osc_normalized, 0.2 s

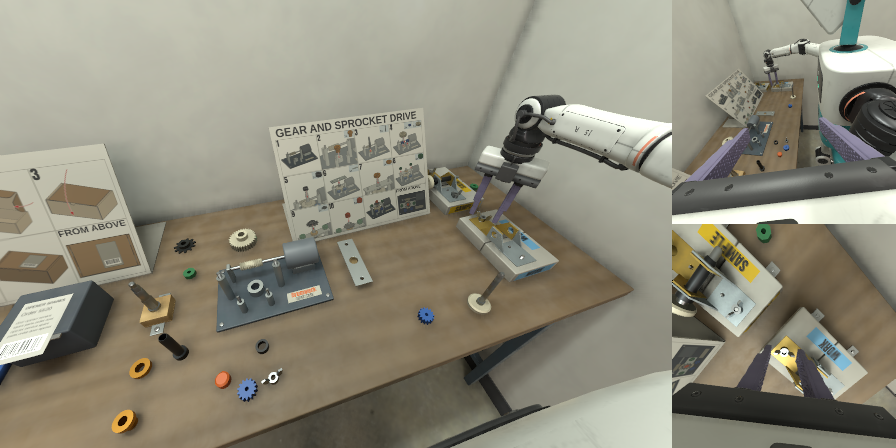R 509 -554 927, -1 0 -100, -82 -57 0, 46. L 223 280 1244, 22 -86 -45, -97 -24 -2, 128. Base. Head -17 43. Camera 149 -25 1360, 69 -22 -69, -30 -95 0

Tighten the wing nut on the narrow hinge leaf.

[-0.001, -0.001, 0.006, -0.001, 0.003, 0.679, 0.28, 0.000, 0.000, 0.000, 0.000, 0.000, 0.000, -1.00, 0.000, 0.000, 0.000, 0.000, 0.000]
